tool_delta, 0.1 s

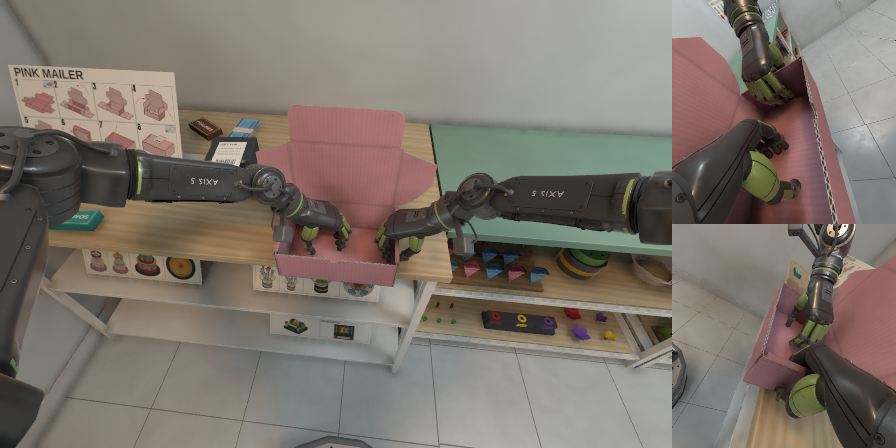R 125 548 395, -8 100 -5, -95 -7 31, 5, tips 17 41 121, 21 59 123, 4 62 124, -12 66 121, -27 76 109. L -23 556 429, 1 100 0, -97 1 -24, 47, tips 15 -16 125, 21 -77 126, 4 -78 126, -13 -78 121, -27 -80 109. Base. Head 7 48. Camera 573, 0 74 67, 100 0 0

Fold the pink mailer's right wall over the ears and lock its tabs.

R499502505499506501495t503534480i499487495m500491497r500496499l500497500 L503504513500501501501t498500500i500499500m500499501r500500500l500500500 B500500500
